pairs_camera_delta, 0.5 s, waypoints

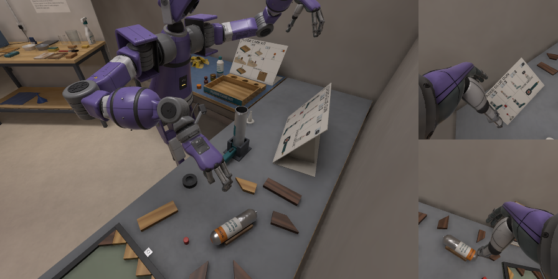R 22 108 546, 22 78 58, 58 38 -72, 68, tips 15 6 124, 24 88 126, 7 89 125, -10 40 66. L 385 -449 798, 3 74 67, -73 -44 52, 96, tips 15 12 123, 21 -106 124, 4 -106 125, -13 -107 122. Base. Camera 1546, -3 -74 -67

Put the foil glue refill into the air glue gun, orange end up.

R: position x=-8 y=+173 z=+88 rotation rx=-3.2 ry=+7.8 rz=-1.2 grip=+1 thumb thumb_x=+0 thumb_y=-1 thumb_z=+0 index index_x=+0 index_y=+0 index_z=+0 middle middle_x=+0 middle_y=+0 middle_z=+0 ring ring_x=+0 ring_y=+0 ring_z=+1 | L: position x=+0 y=+0 z=+0 | base forward=+0 left=+0 turn_left=+0.0
